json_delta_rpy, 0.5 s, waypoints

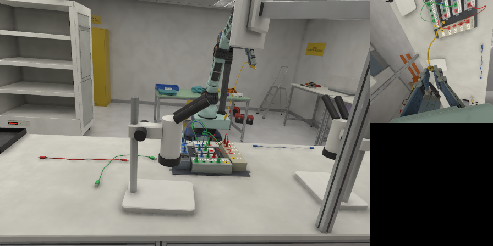R 559 89 560, 45 24 -86, -89 8 -44, 15. Base. Camera 1757 -355 606, -95 10 -31, 8 99 8

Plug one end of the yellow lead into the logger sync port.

{"arm": {"position": {"x": 0.0, "y": -0.2, "z": 0.1}, "grip": 0.00}, "base": {"forward": 1.0, "left": 50.2, "turn_left": 0.0}}
